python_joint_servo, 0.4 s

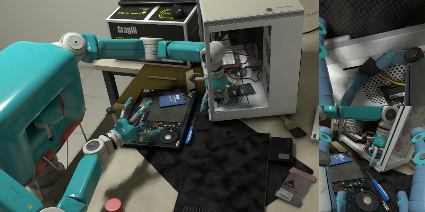R joints 65 26 -79 115 145 33 32, 386 150 147, 38 92 5, 82 -31 -48, 126, tips 0 -73 123, 72 0 123, 0 72 123, -72 0 123. L joints 53 54 -29 78 61 -101 -15, 555 420 30, 4 6 -100, -81 59 0, 20, tips 0 17 110, 79 0 120, 0 -16 110, -93 0 111. Torso joints 276. Camera 906 -751 936, -37 72 -59, 92 36 -14
right.servo_j([1.128, 0.448, -1.382, 2.009, 2.528, 0.584, 0.560])
right.gripper.move(0.126)
right.move_thumb(0.000, -0.073, 0.123)
right.move_index(0.072, 0.000, 0.123)
right.move_middle(0.000, 0.072, 0.123)
right.move_ring(-0.072, 0.000, 0.123)
left.servo_j([0.926, 0.947, -0.509, 1.358, 1.073, -1.764, -0.265])
left.gripper.move(0.020)
left.move_thumb(0.000, 0.017, 0.110)
left.move_index(0.079, 0.000, 0.120)
left.move_middle(0.000, -0.016, 0.110)
left.move_ring(-0.093, 0.000, 0.111)
torso.move(0.276)

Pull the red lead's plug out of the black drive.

left.servo_j([0.919, 0.956, -0.501, 1.380, 1.075, -1.760, -0.259])
left.gripper.move(0.005)
left.move_thumb(0.000, 0.008, 0.105)
left.move_index(0.076, 0.000, 0.122)
left.move_middle(0.000, -0.003, 0.102)
left.move_ring(-0.089, 0.000, 0.115)
